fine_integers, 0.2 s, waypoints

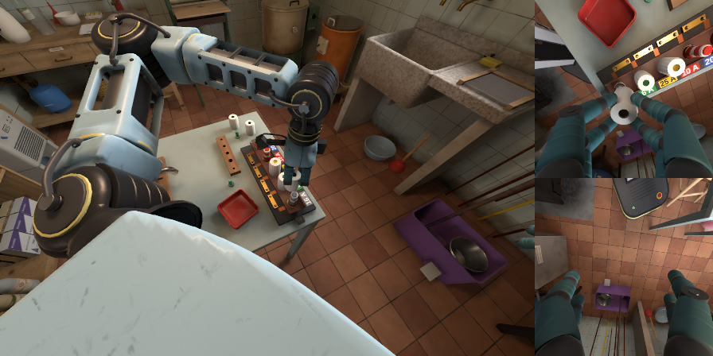R 388 -322 255, 0 0 -100, 38 93 0, 112, tips 19 -66 131, 19 66 131, -19 66 131, -19 -66 131. L 355 129 165, -1 0 -100, 86 50 -1, 16, tips 19 16 130, 19 -16 130, -19 -16 131, -19 16 130. Base. Head 35 57. Camera 110 39 541, 44 31 -84, 57 -82 0
38773,-32161,25471,-6025,-30826,27,11170,1855,-6586,13115,1857,6570,13121,-1857,6570,13121,-1857,-6571,13121,35485,12892,16472,-15616,-27191,79,1584,1873,1591,12977,1857,-1613,13004,-1857,-1595,13052,-1857,1568,13032,0,0,0,6105,9952

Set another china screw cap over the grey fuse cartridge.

38791,-32076,25478,-5927,-30838,-69,11170,1856,-6583,13116,1857,6567,13122,-1857,6567,13122,-1857,-6567,13122,35403,11713,15132,-9882,-29758,92,68,1838,933,12798,1957,-339,12509,-1757,-121,12452,-1757,219,12516,52,9,-12,6102,9952
